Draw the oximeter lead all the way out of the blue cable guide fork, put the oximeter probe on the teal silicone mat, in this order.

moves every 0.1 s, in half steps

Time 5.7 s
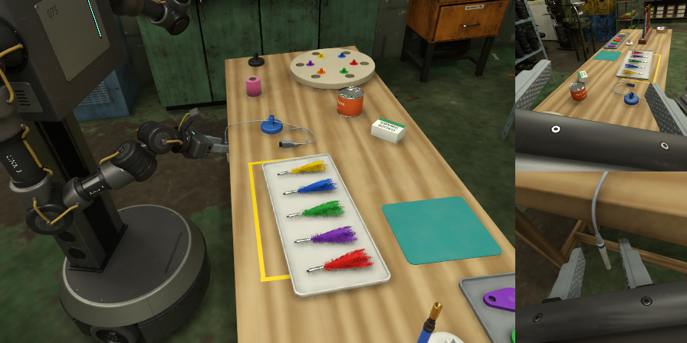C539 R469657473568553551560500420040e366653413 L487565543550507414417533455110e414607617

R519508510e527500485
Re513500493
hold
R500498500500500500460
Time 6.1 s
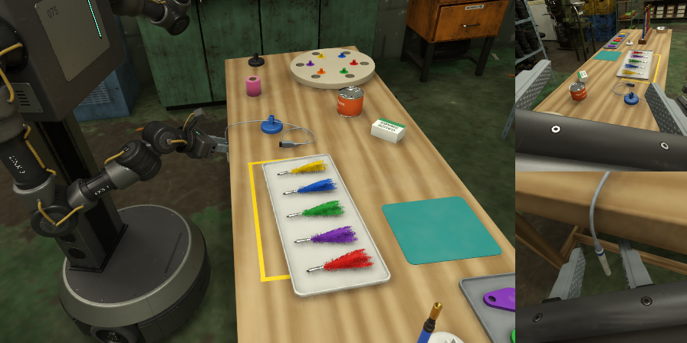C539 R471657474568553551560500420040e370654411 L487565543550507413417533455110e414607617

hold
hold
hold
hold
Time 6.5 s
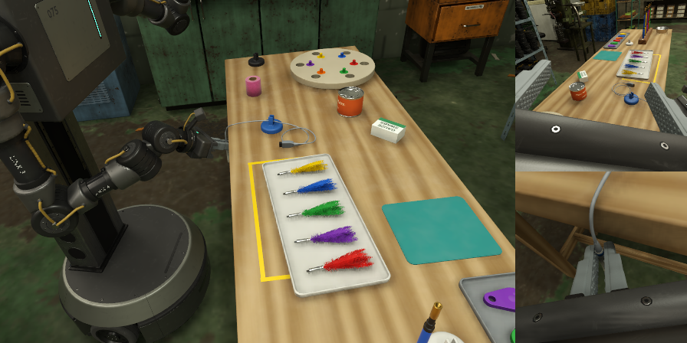C539 R471657474568553551560500420007e370654411 L487565543550507413417533455110e414607617

hold
hold
hold
R483484488e503498462
R467464475e508498438
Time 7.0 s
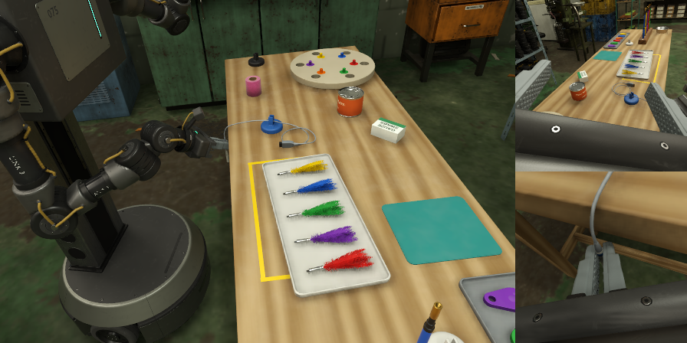C539 R469656473568553551560500420007e370654410 L487565543550507413417533455110e414607617

R464434472e532494428
R473416482
R486418491
R495442497
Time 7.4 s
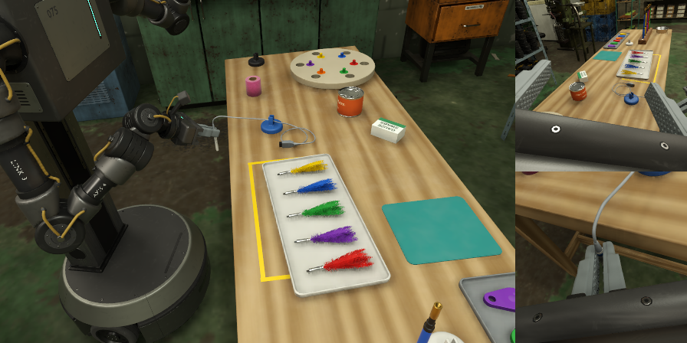C539 R464641469569553550559500420007e380652397 L487565543550507413417533455110e414607617

R502460500
R502466501
R503468503
R503470505500498502500
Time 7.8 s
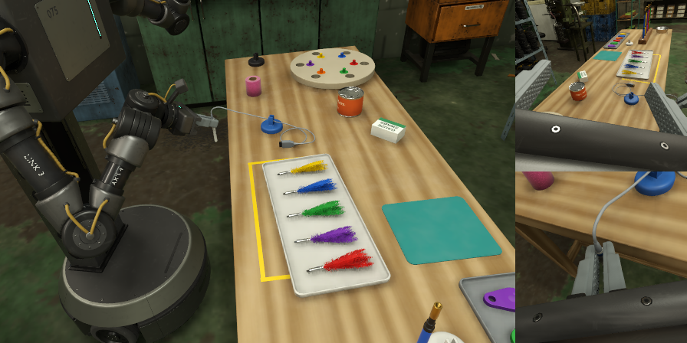C539 R465634470569552551560500420007e405641383 L487565543550507414417533455110e414607617

R503470505e693348445
R504472501e698312467
R508472500499502502500e693282497
R514476497e663268527
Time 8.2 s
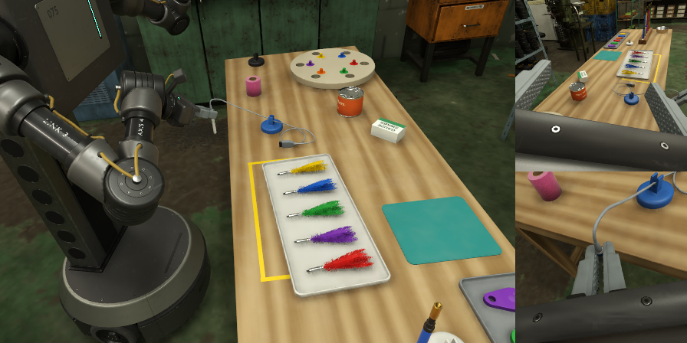C539 R465628471568552551560501420007e439611376 L487565543550507414417533455110e414607617

R518474496499504502500e631268557
R519476491497504503500e597282571
R519474493497504503500e563308575
R518472496496504501500e537342569
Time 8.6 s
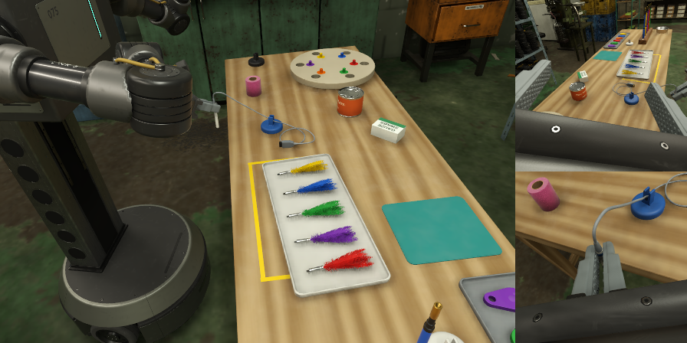C539 R468623470569553549558501418007e459572387 L487565543550507414417533455110e415607617

R516470498498504500500e520376559
R527454500498508500500e505368556
R546430501499512502500e495358538
R566406503499516502500e481358507
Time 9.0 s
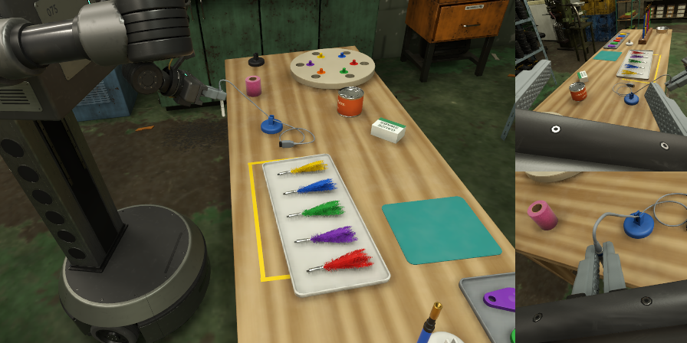C539 R474613470571554545553500415007e461546397 L487565543550507413417533455110e414607617

R572402501499516504500
R581400493499516502500
R584408482499516502500
R591418466499518502500
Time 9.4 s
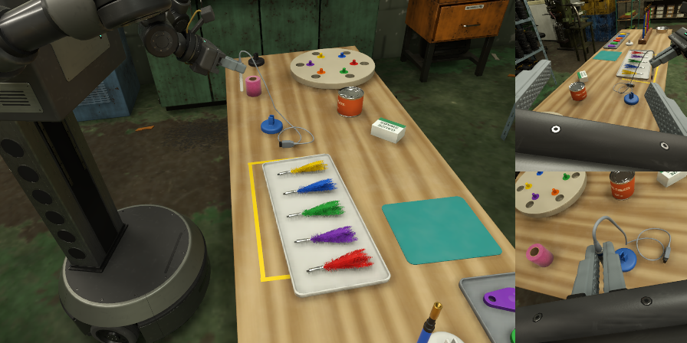C539 R490595468575556536543500410007e456530392 L487565543550507413417533455110e414607617

R594428453500518502500
R593440441500518502500
R591450433498518500500
R579458436498516500500
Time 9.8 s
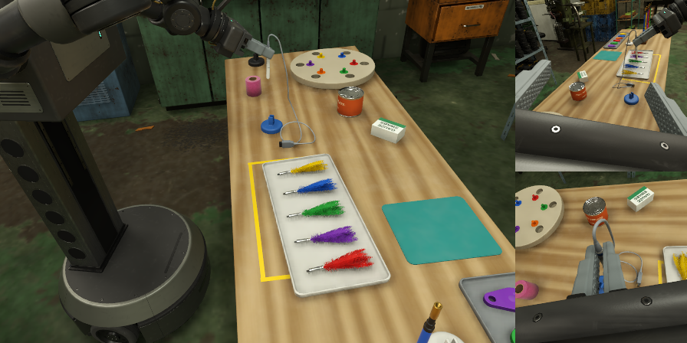C539 R507584457578557527533500405007e452527380 L487565543550507413417533455110e414607617

R564468448500512500500
R540478468500506500500
R519490485
hold
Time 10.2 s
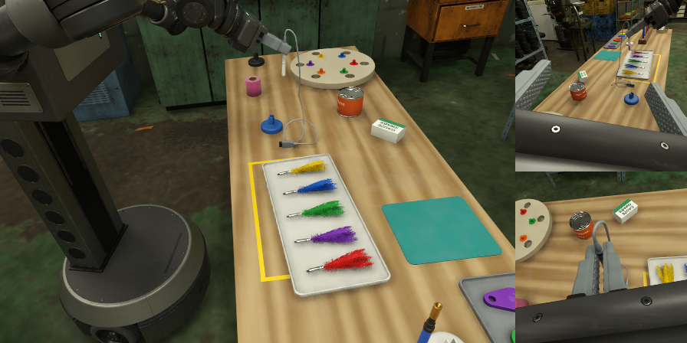C539 R514580452578557524529500404007e450527376 L487565543550507413417533455110e414607617

R500500500500502500500
hold
hold
B501500500
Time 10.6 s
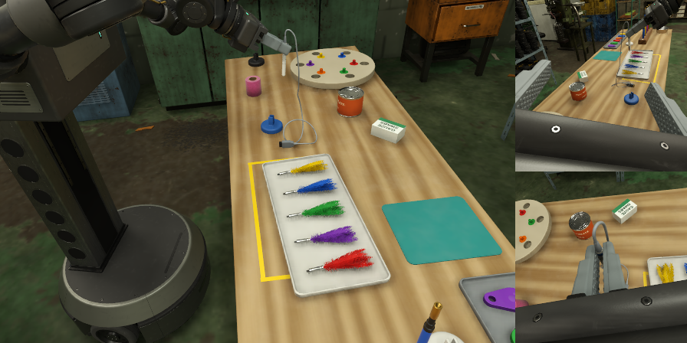C539 R514581452578558523528500404007e450527376 L487565543550507413417533455110e414607617

B510500500
B525500500
B539500501
B543500501
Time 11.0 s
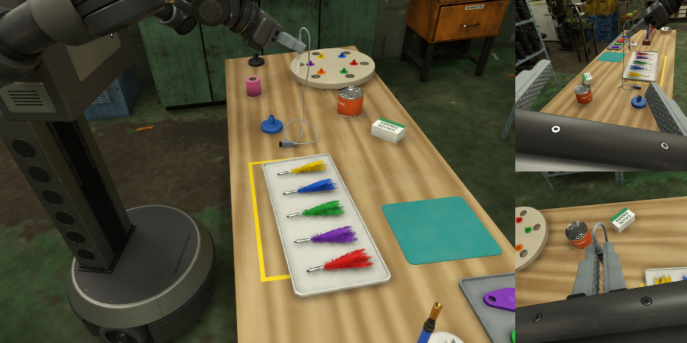C539 R525580450579557523528500404007e459527375 L498565541550507414417533455110e423607616

B536500501
B521500500
hold
hold
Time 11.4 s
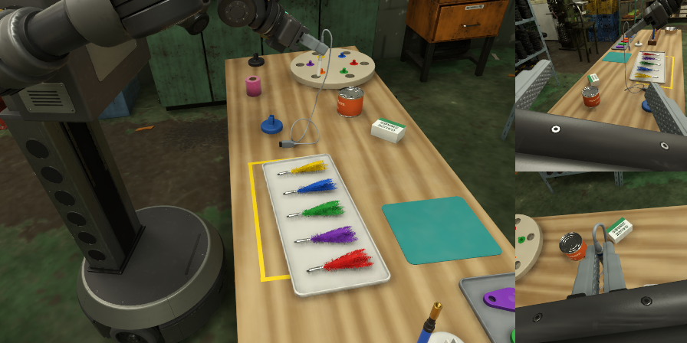C539 R532581449578558523528500404007e469527373 L506565540550507413417533455110e433607614

hold
hold
hold
hold
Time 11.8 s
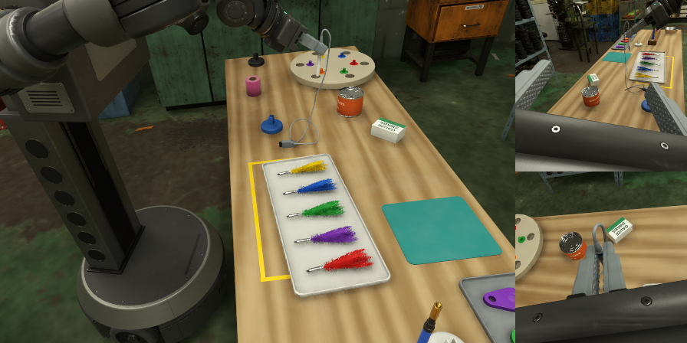C539 R533581449578558523528500404007e469527374 L506565540550507414417533455110e433607614

hold
hold
hold
R519510483
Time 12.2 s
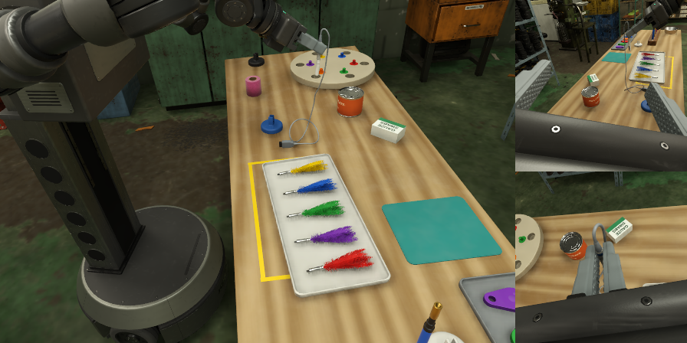C539 R532581449578558523528500404007e469527374 L506565540550507414417533455110e433607614

R537518466499502502500
R561530444499502504500
R575536435499502504500
R581542425499502504500
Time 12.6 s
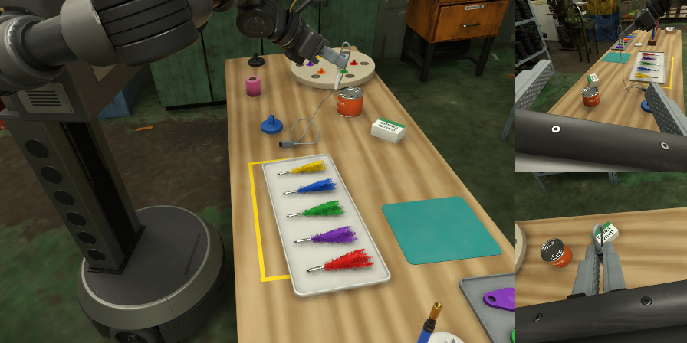C539 R544586439577560522527500404007e469534368 L506565540550507414417533455110e433607614

R578544422499504504500
R572546415499504504500
R567548412499504504500e491534471
R560550407499502504500
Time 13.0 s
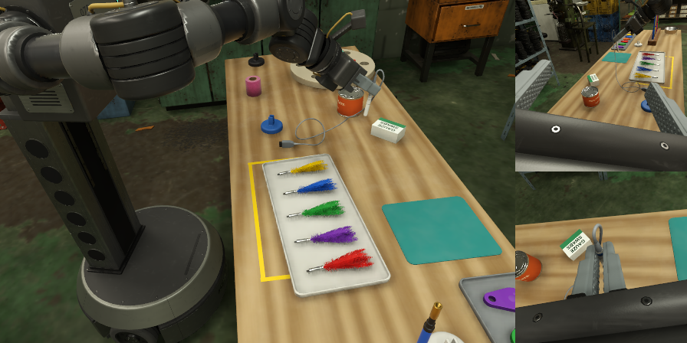C539 R558595423575563519525500403007e467542362 L505565540550507414417533455110e433607614

R553550403499502504500
R541554398499504506500
R533554396499504506500
R522556394499504506500
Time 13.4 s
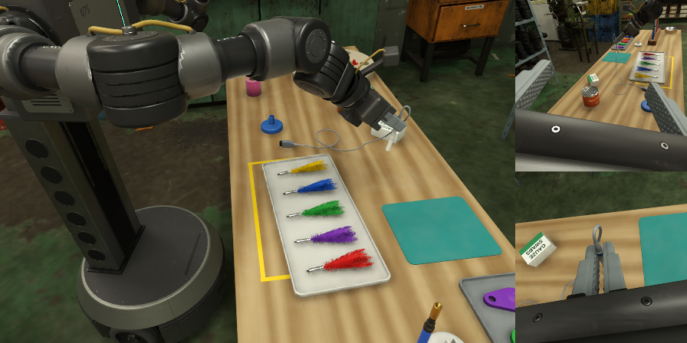C539 R565605404573566517523500403007e465548357 L506565540550507414417533455110e433607614

R516554393497504505500
R510554397497504505500
R507550402499504504500
R505544419499502504500
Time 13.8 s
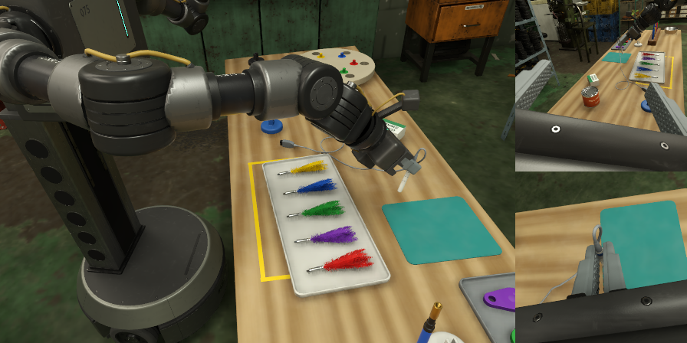C539 R567615385571569515520500402007e462554351 L506565540550507414417533455110e433607614

R504530439
R503516468
hold
R500500500
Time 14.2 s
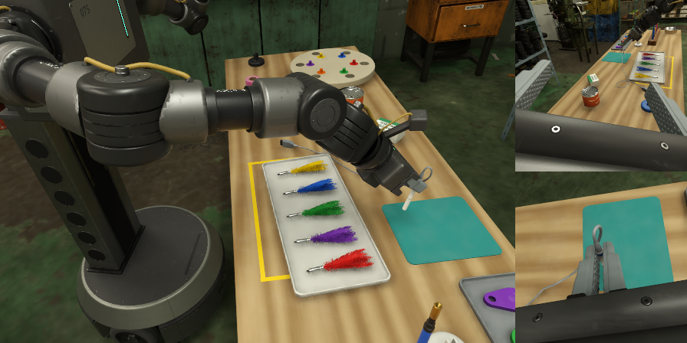C539 R568618379571569515520500402007e461556350 L506565540550507414417533455110e433607614

hold
hold
R502516501500500500509
R505532503
R507544502
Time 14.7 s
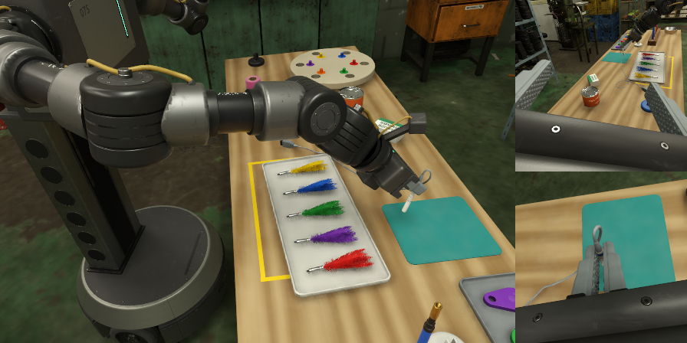C539 R568621379571569515520500402007e462558350 L505565540550507414417533455110e433607614

R511544502
R520534506500502500500
R530528507
R537526508500500500509
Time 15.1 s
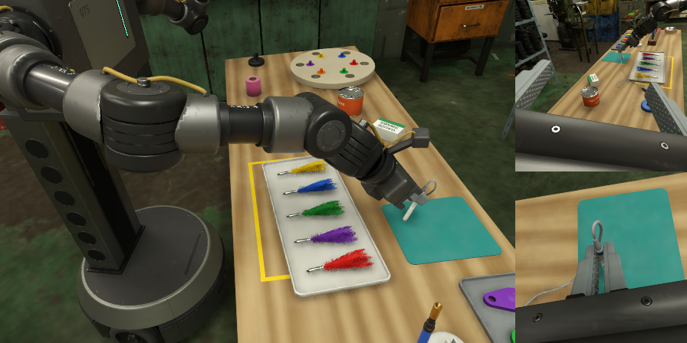C539 R572628380571569514520500402008e465563355 L505565540550507414417533455110e433607614

R536530506500502502500
R531530499500512502500
R525526492500526500500
R517524486500534498500
